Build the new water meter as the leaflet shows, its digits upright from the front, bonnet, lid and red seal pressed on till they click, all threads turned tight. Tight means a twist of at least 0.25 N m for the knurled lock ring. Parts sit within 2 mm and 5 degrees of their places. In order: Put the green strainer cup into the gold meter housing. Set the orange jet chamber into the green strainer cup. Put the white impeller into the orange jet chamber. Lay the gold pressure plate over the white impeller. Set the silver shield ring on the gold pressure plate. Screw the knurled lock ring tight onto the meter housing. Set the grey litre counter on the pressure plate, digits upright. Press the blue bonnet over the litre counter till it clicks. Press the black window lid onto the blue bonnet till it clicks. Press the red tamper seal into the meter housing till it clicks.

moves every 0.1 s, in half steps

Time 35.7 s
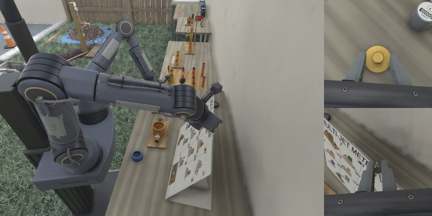C541 R544619368554575539559499419011e438553335 L515695499552579534555500417039e450584504

R427516581501478502500
R427522581500472500500
R426528582500464500500
R426534579500458500500
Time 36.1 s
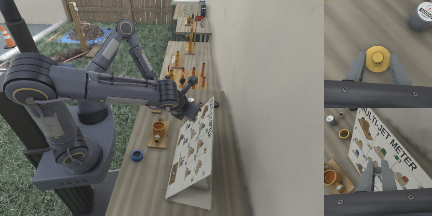C541 R529624386545575549574499433011e433552333 L515695499552579534555500417039e450584504

R426540579500454500500
R426544579500452500500
R428546575500452500500
R433552572500452500500
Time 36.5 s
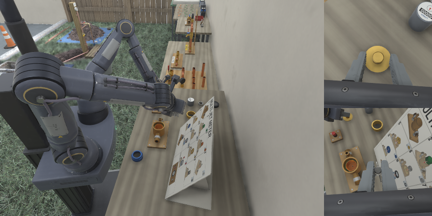C541 R513634403525575561593499463011e437553335 L515695499552579534555500417039e450584504

R435556571501454502500
R436564569501460502500
R443568565500466500500
R454574559500472500500
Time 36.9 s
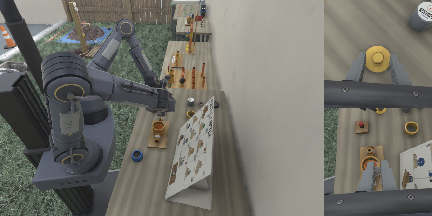C541 R502646416507575566599500489011e448555341 L515695499552579534555500417039e450584504

R462582554500478500500
R472590544500484500500
R483594534500490500500
R492586520 L499498498
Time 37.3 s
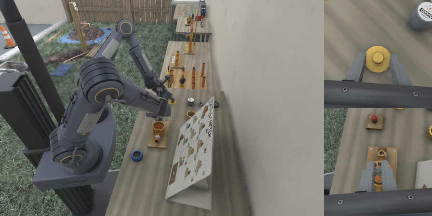C541 R495667429497575566600500505011e465564348 L515695499552579534555500417039e450584504

R497568510
R498538501
R499512498
hold
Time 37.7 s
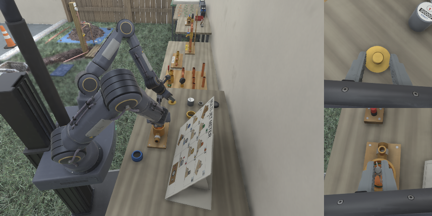C541 R494676430497575566600500505011e473570349 L516695499552579534555500417039e450584504

hold
hold
R499500498500498500500
R498500497
hold
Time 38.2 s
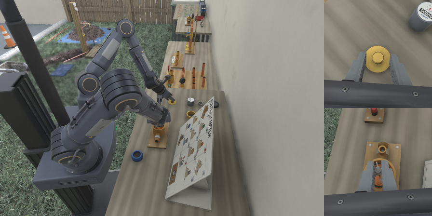C541 R494677430496575566600500506011e473570349 L516695499552579534555500417039e450584504

hold
R499498498
hold
R499500498
R500502500
R501506502
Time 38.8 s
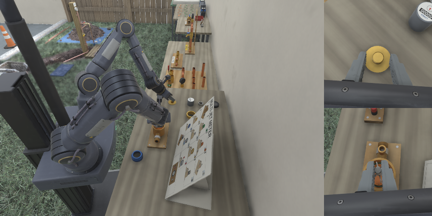C541 R495677430496575566600500506011e474571349 L516695499552579534555500417039e450584504

R498510501
R497514500
R499518498
R499522498
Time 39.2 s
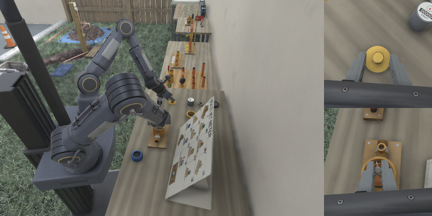C541 R495681430496575566600500506011e476573349 L516695499552579534555500417039e450584504

R497524500
R496524498 L500500500
R498520497 L504508502
R499516498 L508516504
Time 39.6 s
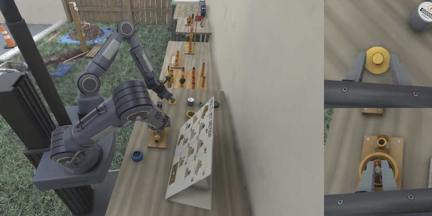C541 R495686430496575566600500506011e481578348 L516697499552579534555500417039e451584504

R500510500 L508520504
R499506498500500500506 L505520504501500502478
R497504500 L501512502
R497504500 L500504500
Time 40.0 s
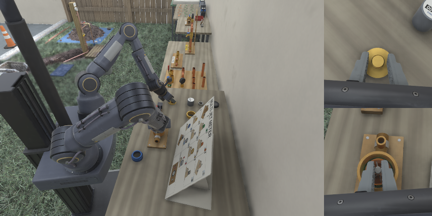C541 R495687430496575566600500506011e482580348 L518700500551579534555501417023e454588505

hold
hold
hold
L499500498500500500494
hold
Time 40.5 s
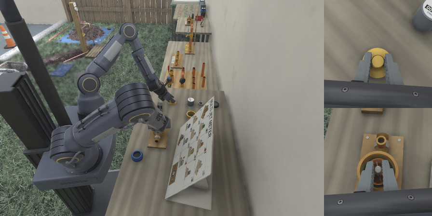C541 R495688430496575565600500506017e482580348 L518700500551579534555501417021e454588505

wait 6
R497498500
hold
hold
hold
R498470487 L494474485
